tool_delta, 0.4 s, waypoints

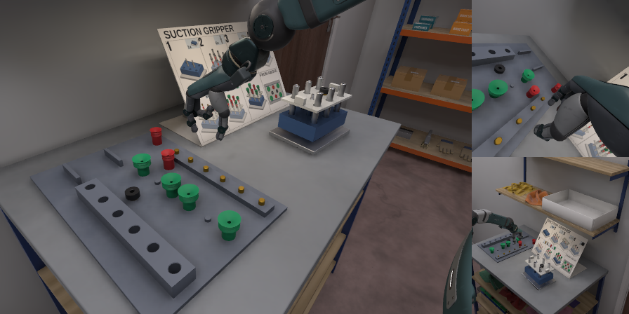R -48 258 503, 0 100 0, -89 0 47, 30, tips 15 16 124, 15 77 125, 6 44 74. Base. Camera 365, 3 54 84, 100 -5 0

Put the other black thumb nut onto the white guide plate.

R652567542499501475499t500500500m500500499 B500500500
